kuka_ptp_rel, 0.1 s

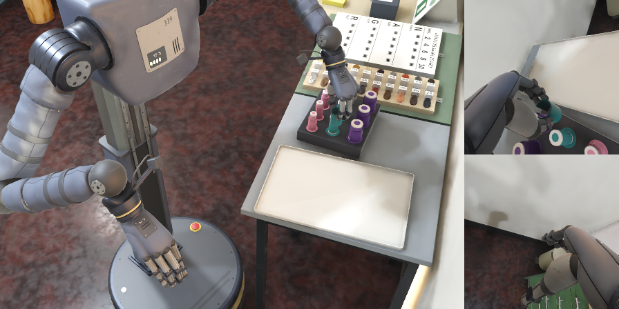R joints -10 41 5 136 31 -84 25, 406 -304 282, 0 0 -100, 100 0 0, 96, tips 15 -12 123, 21 106 124, 4 106 125, -13 107 122, -28 104 102. L joints -50 69 18 109 77 -27 -19, 362 437 171, 1 0 -100, -92 39 -1, 27, tips 15 -24 124, 23 -66 125, 6 -66 125, -10 -42 56, -22 -42 51. Torso joints 915. Base. Camera 947 -647 1234, -48 50 -72, 74 67 -3

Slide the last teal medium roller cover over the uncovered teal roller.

R: PTP_REL {A1 0.36, A2 -0.05, A3 -0.33, A4 -0.51, A5 -0.05, A6 0.12, A7 -0.11}
L: PTP_REL {A1 1.18, A2 -2.85, A3 0.53, A4 -0.62, A5 -2.12, A6 -1.68, A7 0.84}
L: GRIP(12.7)
